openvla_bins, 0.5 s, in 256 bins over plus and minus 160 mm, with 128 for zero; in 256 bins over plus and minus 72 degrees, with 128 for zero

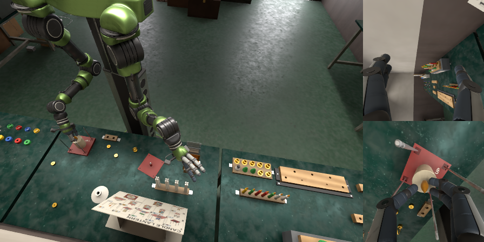R -684 104 1194, -3 58 81, -40 -75 53, 22, tips 0 -20 145, 12 19 146, -12 19 146. L 63 228 781, 59 74 -33, -11 48 87, 126, tips 0 75 145, 12 -74 147, -12 -74 147. Base. Camera 1176, 3 -58 -81

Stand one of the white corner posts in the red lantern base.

129 97 84 128 128 128 45 128 128 128 128 128 128 128 128 128 128 128 128 128 128 128 255 128 128 128 128 128 128 128 128 128 128 128 128
